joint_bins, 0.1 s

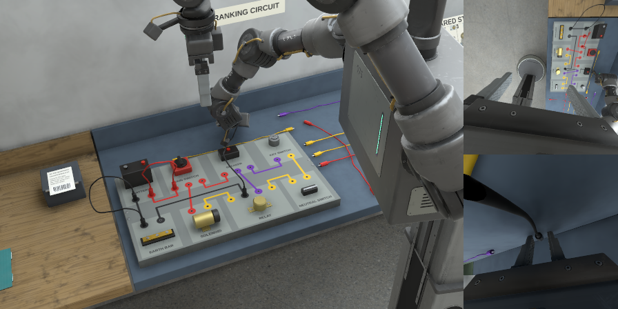R joints 54 52 -117 56 -58 -35 36, 325 -742 16, -20 -74 -65, 96 -27 1, 28. L joints 153 -16 -130 81 -30 67 -157, 450 -80 590, 0 0 -100, 0 -100 0, 110. Torso joints 935. Base. Camera 470 828 1135, -6 -78 -63, -99 12 -5

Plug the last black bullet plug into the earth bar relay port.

128 128 128 128 128 128 128 0 128 128 128 128 128 128 128 255 128 128 128 128
